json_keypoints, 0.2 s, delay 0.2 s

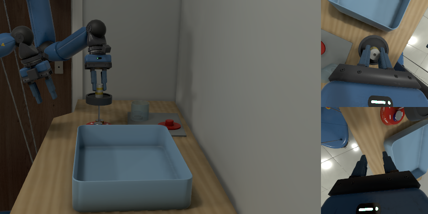R 349 -117 183, 32 12 -94, 90 27 34, 46. L 478 39 204, 20 -27 -94, -78 -62 1, 26. Base. Camera 1175 -1358 561, -30 92 -26, 95 32 5
{"right": {"points": [310.3, -131.2, 296.1, 319.1, -125.8, 172.0, 378.6, -107.9, 194.6]}, "left": {"points": [453.3, 71.1, 317.2, 459.7, 24.7, 204.3, 495.9, 53.6, 203.9]}, "base": [0.0, 0.0, 0.000]}

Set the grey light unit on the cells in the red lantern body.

{"right": {"points": [310.0, -131.4, 296.1, 318.9, -125.9, 172.1, 378.3, -108.0, 194.7]}, "left": {"points": [453.3, 71.1, 309.9, 464.2, 28.2, 197.0, 491.6, 50.1, 196.7]}, "base": [-0.2, 0.0, 0.000]}
